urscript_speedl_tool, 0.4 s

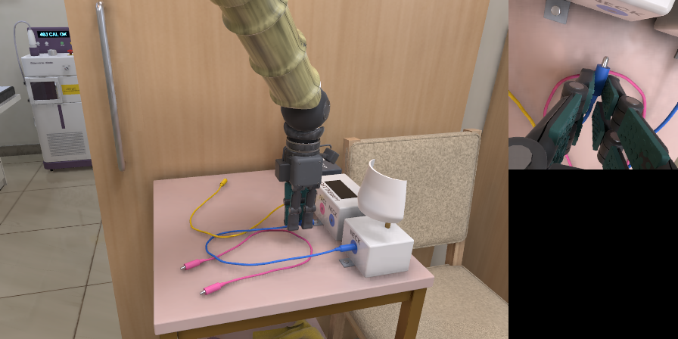R 92 399 683, 0 100 0, 23 0 -97, 10. Base. Camera 1253, 0 39 92, 100 -1 0

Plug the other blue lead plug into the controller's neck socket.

speedl(in_tool([0.071, -0.020, 0.019, 0.00, 0.00, 0.00]), a=5)
rq_move(243)
set_base([0.000, 0.000, 0.000])
